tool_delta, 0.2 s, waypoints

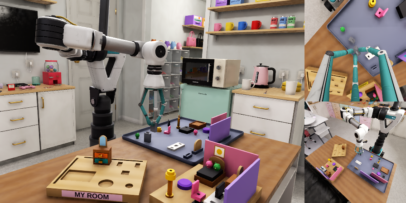R 11 274 921, 0 100 1, 94 0 -35, 14, tips 0 -11 200, 17 8 200, -8 5 199. Base. Camera 374, 1 20 98, 100 -3 0

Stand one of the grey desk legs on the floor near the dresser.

R425493498500499525486t500501499i495497499m503500499 B500500500
